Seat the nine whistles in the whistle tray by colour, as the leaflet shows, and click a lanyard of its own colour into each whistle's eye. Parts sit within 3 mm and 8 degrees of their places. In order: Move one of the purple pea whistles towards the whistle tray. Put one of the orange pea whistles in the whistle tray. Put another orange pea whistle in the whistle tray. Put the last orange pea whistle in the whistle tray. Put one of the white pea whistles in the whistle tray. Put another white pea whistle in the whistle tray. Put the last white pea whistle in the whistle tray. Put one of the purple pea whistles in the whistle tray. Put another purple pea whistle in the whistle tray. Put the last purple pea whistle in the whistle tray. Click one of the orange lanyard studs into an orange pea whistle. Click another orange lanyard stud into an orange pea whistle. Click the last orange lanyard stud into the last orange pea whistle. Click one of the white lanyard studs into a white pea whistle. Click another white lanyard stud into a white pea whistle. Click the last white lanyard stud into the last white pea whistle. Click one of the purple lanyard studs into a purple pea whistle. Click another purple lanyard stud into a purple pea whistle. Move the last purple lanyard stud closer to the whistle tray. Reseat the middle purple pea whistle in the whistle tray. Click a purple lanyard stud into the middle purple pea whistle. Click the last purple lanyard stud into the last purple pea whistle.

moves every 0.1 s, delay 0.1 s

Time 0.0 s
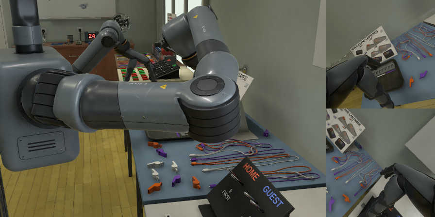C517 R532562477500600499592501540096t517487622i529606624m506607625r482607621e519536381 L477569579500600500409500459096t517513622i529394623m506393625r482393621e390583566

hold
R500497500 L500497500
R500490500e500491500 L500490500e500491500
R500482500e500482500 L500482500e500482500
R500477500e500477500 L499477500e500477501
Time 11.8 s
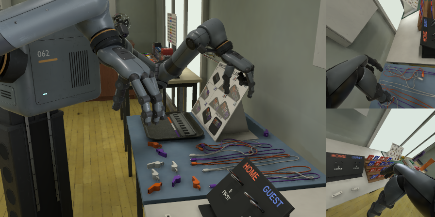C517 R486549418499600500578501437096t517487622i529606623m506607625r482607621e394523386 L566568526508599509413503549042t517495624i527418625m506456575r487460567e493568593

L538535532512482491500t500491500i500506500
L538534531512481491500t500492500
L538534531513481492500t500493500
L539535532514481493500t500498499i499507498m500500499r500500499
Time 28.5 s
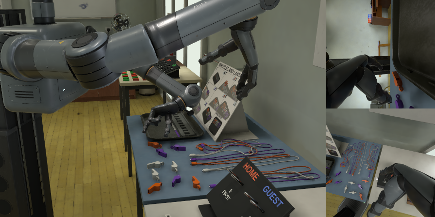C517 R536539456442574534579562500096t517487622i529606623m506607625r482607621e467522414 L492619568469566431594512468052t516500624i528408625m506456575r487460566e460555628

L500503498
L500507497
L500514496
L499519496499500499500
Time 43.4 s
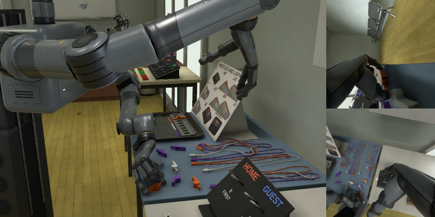C517 R537539456442574534579562500096t517487622i529606623m506607625r482607621e467522414 L494629483555570455555511583040t517492624i527415625m506456571r487460563e462579609

L512476504501496502500
L518472517502491503500
L525474533503485505500
L529481544503481508500
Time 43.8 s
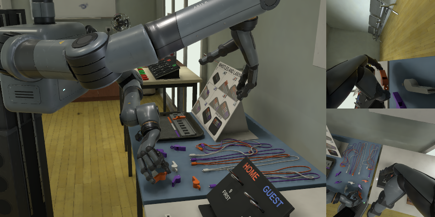C517 R537539456442574534579562500096t517487622i529606623m506607625r482607621e467522414 L500620487556573460548511587040t517492624i527415625m506456571r487460563e464576611

L530488549503479510500
L529493551502477511500
L528495553501475512500e477489521
L523496555500473514500
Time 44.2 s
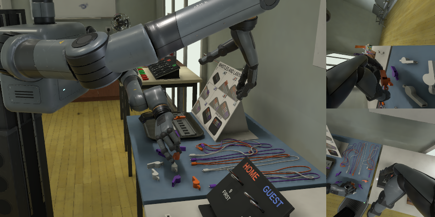C517 R537539456442574534579562500096t517487622i529606623m506607625r482607621e467522414 L513614508554582480518512598040t517492624i527415625m506456571r487460563e457568622

L517496557498471515500
L511497559496471515500
L505497561494470516500
L501498561493471516500
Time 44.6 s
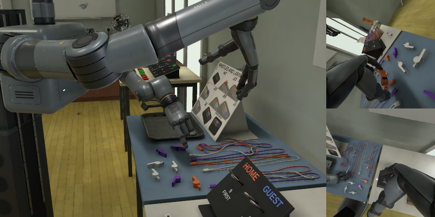C517 R537539456442574534579562500096t517487622i529606623m506607625r482607621e467522414 L520612534538592497473515595040t517492624i527415625m506456571r487460563e445561631

L500499562491472515500e463471516
L500500562490472515500e463472513
L500502563489473514500e467472509
L501503563488474513500e471474506
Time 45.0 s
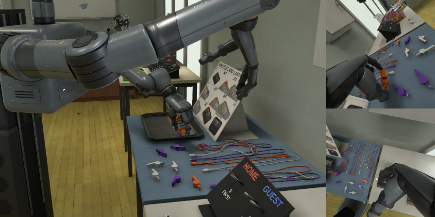C517 R537539456442574534579562500096t517487622i529606623m506607625r482607621e467522414 L519611561517598495433515572040t517492624i527415625m506456571r487460563e429548639

L501503564487475513500e476474504
L501504564487477512500e479475503
L501504564486478510500e483481501
L501504565485478509500e482495499
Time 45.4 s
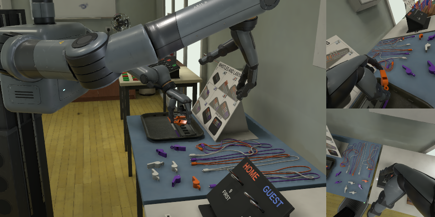C517 R536539456442574534579562500096t517487622i529606623m506607625r482607621e467522414 L519613588503598478409511540040t517492624i527415625m506456571r487460563e419536641

L501504565485479508500
L500504564485481506500t501499500
L500504565484481504500
L499504565484482503500
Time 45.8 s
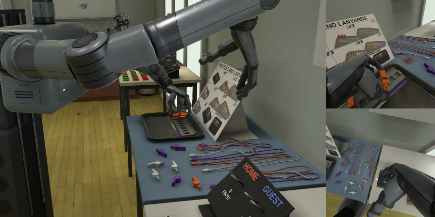C517 R537539456442574534579562500096t517487622i529606623m506607625r482607621e467522414 L519614612502591459401507511040t517492624i527415625m506456571r487460563e411541640

L499505562485484502500t500499500e500525493
L499508555488486500500e506522494
L498512547490488499500e509521494
L498512530494492499500
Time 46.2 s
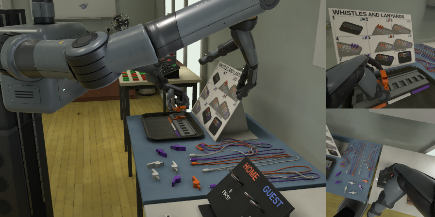C517 R536539456442574534579562500096t517487622i529606623m506607625r482607621e467522414 L518616639512579440401503484040t517492624i527415625m506456571r487460563e410553636

L499510514497496500500
L499505504
hold
hold
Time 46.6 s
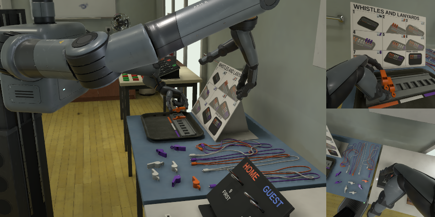C517 R537539456442574534579562500096t517487622i529606623m506607625r482607621e467522414 L518620650519573435403502474040t517492624i527415625m506456571r487460563e412558635

hold
hold
L499503500
L498506501501499499500
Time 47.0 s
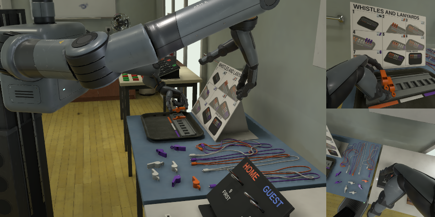C517 R537539456442574534579562500096t517487622i529606623m506607625r482607621e467522414 L518620650519574435403502474040t517492624i527415625m506456571r487460563e412558635

L498512502
L498516502
L499514501500499500500
L499510500501499500500
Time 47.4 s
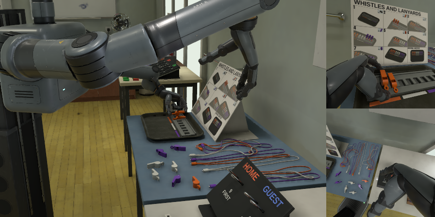C517 R536539456442574534579562500096t517487622i529606623m506607625r482607621e467522414 L517626651520574436404503473040t517492624i527415625m506456571r487460563e413561633

L500507500505500500500
L500504499509500501500
L500503499510500502500t499499500
L499504500508500502500
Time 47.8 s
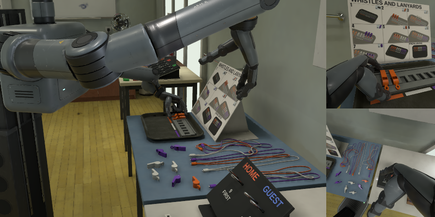C517 R536539456442574534579562500096t517487622i529606623m506607625r482607621e467522414 L517629651519580443404504473040t518492624i527415625m506456571r487460563e412561633

L500503500505500501500t499498500
hold
hold
hold
